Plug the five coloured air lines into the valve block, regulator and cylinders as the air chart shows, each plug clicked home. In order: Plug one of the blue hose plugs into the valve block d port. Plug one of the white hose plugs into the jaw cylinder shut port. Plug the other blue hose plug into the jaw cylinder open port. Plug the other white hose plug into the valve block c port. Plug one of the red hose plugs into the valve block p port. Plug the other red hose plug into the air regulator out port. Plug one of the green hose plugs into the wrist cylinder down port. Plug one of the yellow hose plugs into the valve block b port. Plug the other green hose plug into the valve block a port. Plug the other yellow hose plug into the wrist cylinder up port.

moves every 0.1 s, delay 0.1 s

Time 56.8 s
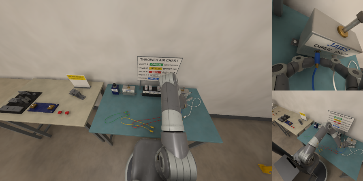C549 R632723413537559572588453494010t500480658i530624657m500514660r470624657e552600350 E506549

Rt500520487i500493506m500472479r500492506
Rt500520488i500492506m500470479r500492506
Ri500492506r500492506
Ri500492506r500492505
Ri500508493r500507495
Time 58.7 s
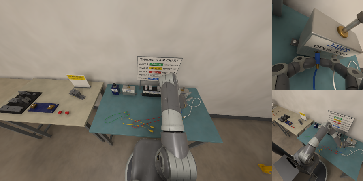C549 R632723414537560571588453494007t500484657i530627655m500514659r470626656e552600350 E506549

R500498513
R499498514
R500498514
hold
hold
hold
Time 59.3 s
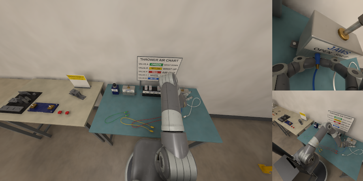C549 R632723416537560571588453494007t500484656i530627655m500514659r470626656e552601351 E506549

R500498508
R500498505
R500499502
R500499500
R499500499
R499500498
hold
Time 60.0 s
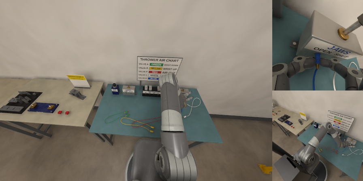C549 R632723415537559572588453493007t500484657i530627655m500514660r470626656e551601350 E506549

hold
R500500499t500510494m500482490
R500500500t500499500m500499500
Rt500498500m500501500
Rt500497500m500502500
Rt500497500m500503500
Rt500496500m500505500
Rt500496500i500499501m500505500r500499501
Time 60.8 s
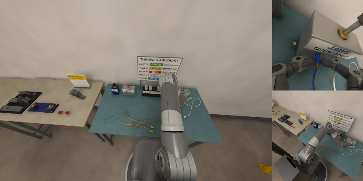C549 R632723415537559572588453494015t500479657i530627655m500518660r470626656e551601350 E506549

Rt500498501i500498502m500503500
hold
R499498498
R497495495
R495492492
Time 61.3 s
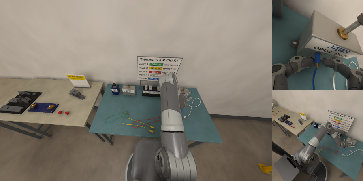C549 R631722413537559572588453494020t500477658i530625656m500521660r470625656e551600350 E506549

R495489488500499500500
R496487483500496501500e507482494
R498485480500492501500
R501485476499489502500
R503485474499486503500
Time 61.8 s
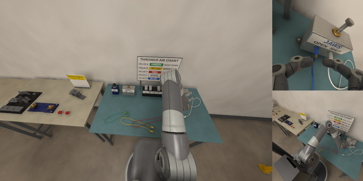C549 R629714404529560575589454503020t500477658i530625656m500521660r470625657e554591347 E506549

R505485473499483503500
R506486473499482504500
R507486474499482504500
R506488476498481504500
R507490479498481503500
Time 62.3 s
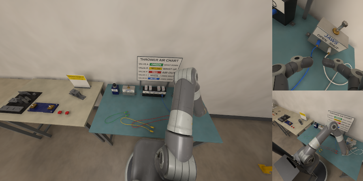C549 R631707390500563578585459533020t500477658i530625656m500521660r470625657e572584340 E506549

R507493482498482503500
R507497486498482503500
R507499489497481503500
R507500490497481502500
R508500490497482502500
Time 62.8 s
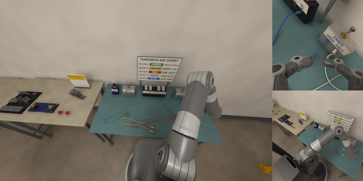C549 R634705382472566570570464562020t500477658i530625656m500521660r470625657e587585334 E506549

R508500490497482502500
R507500491497482502500
R506500491497482502500
R506500491497483502500
R507500491497483502500
